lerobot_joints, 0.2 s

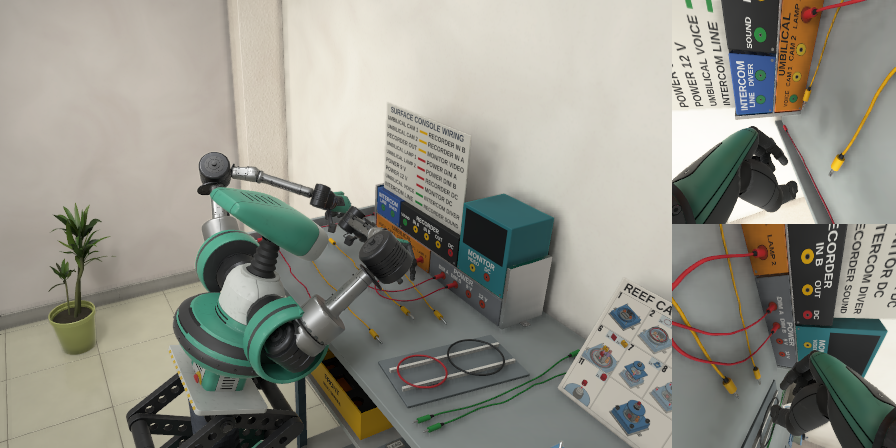R joints 151 9 -107 98 81 -110 61, 531 -64 111, -3 -74 -68, 100 -4 0, 13, tips 15 27 124, 15 66 125, 6 44 74, -10 40 66, -22 40 59. L joints 17 131 15 124 69 -70 36, 544 394 110, 5 73 -68, -100 7 0, 13, tips 15 -27 124, 15 -67 125, 6 -44 74, -10 -40 66, -22 -39 59. Torso joints 82. Base. Camera -294 -1216 948, 42 80 -43, 89 -46 0
{"right_j1.pos": 150.5, "right_j2.pos": 9.2, "right_j3.pos": -107.3, "right_j4.pos": 98.4, "right_j5.pos": 80.6, "right_j6.pos": -110.5, "right_j7.pos": 60.5, "right_grip.pos": 13, "right_thumb_x.pos": 15.0, "right_thumb_y.pos": 27.1, "right_thumb_z.pos": 124.3, "right_index_x.pos": 15.0, "right_index_y.pos": 66.4, "right_index_z.pos": 125.1, "right_middle_x.pos": 6.4, "right_middle_y.pos": 43.7, "right_middle_z.pos": 74.2, "right_ring_x.pos": -10.1, "right_ring_y.pos": 40.3, "right_ring_z.pos": 65.9, "right_little_x.pos": -21.6, "right_little_y.pos": 39.5, "right_little_z.pos": 59.1, "left_j1.pos": 16.8, "left_j2.pos": 130.7, "left_j3.pos": 14.6, "left_j4.pos": 124.3, "left_j5.pos": 68.5, "left_j6.pos": -70.1, "left_j7.pos": 35.6, "left_grip.pos": 14, "left_thumb_x.pos": 15.2, "left_thumb_y.pos": -27.0, "left_thumb_z.pos": 124.2, "left_index_x.pos": 15.3, "left_index_y.pos": -67.2, "left_index_z.pos": 124.8, "left_middle_x.pos": 6.5, "left_middle_y.pos": -43.7, "left_middle_z.pos": 73.7, "left_ring_x.pos": -9.5, "left_ring_y.pos": -39.7, "left_ring_z.pos": 65.7, "left_little_x.pos": -21.7, "left_little_y.pos": -39.2, "left_little_z.pos": 59.2, "t1.pos": 82.4, "forward.pos": 0.0, "left.pos": 0.0, "turn_left.pos": 0.0}

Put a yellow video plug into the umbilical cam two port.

{"right_j1.pos": 148.8, "right_j2.pos": 8.8, "right_j3.pos": -109.4, "right_j4.pos": 100.3, "right_j5.pos": 79.9, "right_j6.pos": -108.7, "right_j7.pos": 64.0, "right_grip.pos": 13, "right_thumb_x.pos": 15.1, "right_thumb_y.pos": 27.2, "right_thumb_z.pos": 124.3, "right_index_x.pos": 14.8, "right_index_y.pos": 66.0, "right_index_z.pos": 125.0, "right_middle_x.pos": 6.0, "right_middle_y.pos": 43.7, "right_middle_z.pos": 73.9, "right_ring_x.pos": -10.2, "right_ring_y.pos": 40.5, "right_ring_z.pos": 65.4, "right_little_x.pos": -21.4, "right_little_y.pos": 39.5, "right_little_z.pos": 59.1, "left_j1.pos": 14.0, "left_j2.pos": 130.2, "left_j3.pos": 13.0, "left_j4.pos": 126.1, "left_j5.pos": 64.0, "left_j6.pos": -69.1, "left_j7.pos": 40.1, "left_grip.pos": 14, "left_thumb_x.pos": 15.1, "left_thumb_y.pos": -27.1, "left_thumb_z.pos": 124.2, "left_index_x.pos": 15.5, "left_index_y.pos": -67.6, "left_index_z.pos": 124.9, "left_middle_x.pos": 6.4, "left_middle_y.pos": -43.9, "left_middle_z.pos": 73.9, "left_ring_x.pos": -9.6, "left_ring_y.pos": -40.3, "left_ring_z.pos": 65.9, "left_little_x.pos": -20.7, "left_little_y.pos": -39.5, "left_little_z.pos": 59.3, "t1.pos": 82.4, "forward.pos": 0.0, "left.pos": 0.1, "turn_left.pos": 0.0}
